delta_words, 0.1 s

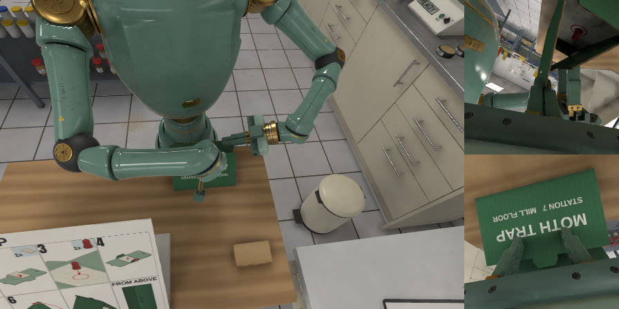R -36 640 370, -6 88 47, -99 0 -13, 60. L 29 591 422, -94 33 -3, 13 27 -96, 1. Base. Camera 727, 7 84 54, 100 -8 0

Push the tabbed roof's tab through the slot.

R down 2 away 3 close 1 L right 1 down 5 near 5 tipaway 3 close 1 B500500500
